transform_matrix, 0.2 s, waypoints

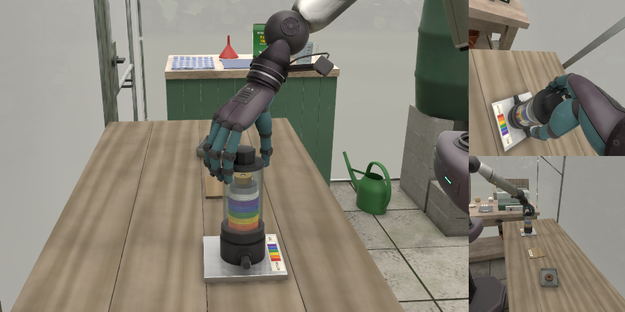R 515 204 178, -1 -1 -100, 61 79 -1, 78, tips 15 0 124, 21 93 126, 4 93 125, -13 94 122, -27 93 108. Base. Camera 424 1017 499, 13 -93 -35, -99 -13 0
matrix: -0.791 0.612 -0.006 0.515 0.612 0.791 -0.013 0.204 -0.003 -0.014 -1.000 0.178; gripper: 0.078; thumb: 0.015 0.000 0.124; index: 0.021 0.093 0.126; middle: 0.004 0.093 0.125; ring: -0.013 0.094 0.122; little: -0.027 0.093 0.108
base: 0.000 0.000 0.000

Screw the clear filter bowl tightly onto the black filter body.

matrix: -0.939 -0.344 0.001 0.515 -0.344 0.939 0.001 0.202 -0.001 0.001 -1.000 0.180; little: -0.027 0.095 0.107
base: 0.000 0.000 -0.001
